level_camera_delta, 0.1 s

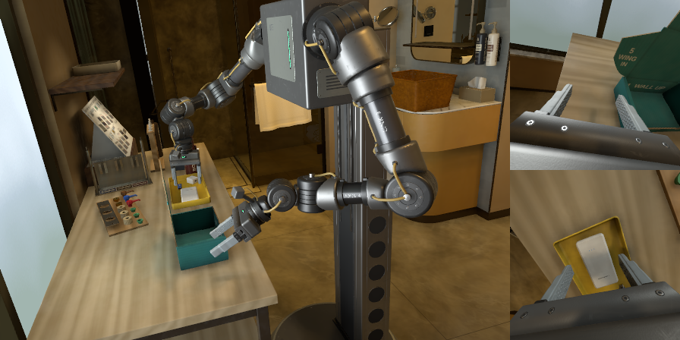R -318 558 1430, -3 100 -5, -100 -4 -9, 83. L -150 516 879, -85 52 -9, -11 0 99, 80. Base. Camera 641, -3 35 94, 100 9 0

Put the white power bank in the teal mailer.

R495501519505489497500 L503498494499502502500 B500500500
